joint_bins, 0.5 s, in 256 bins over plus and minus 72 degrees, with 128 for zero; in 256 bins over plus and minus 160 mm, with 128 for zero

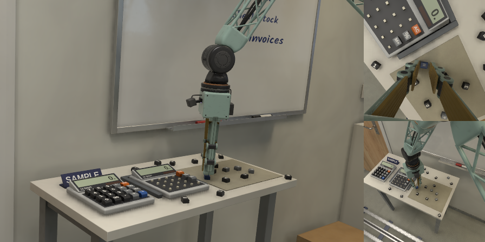R joints 29 49 100 0 31 9, 732 -384 848, 0 0 -100, -62 -79 0, 28. Torso joints 152. Base. Camera 1763 560 1248, -68 -71 -19, -73 68 8

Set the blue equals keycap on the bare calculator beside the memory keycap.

128 130 128 128 126 128 40 128 128 128 128
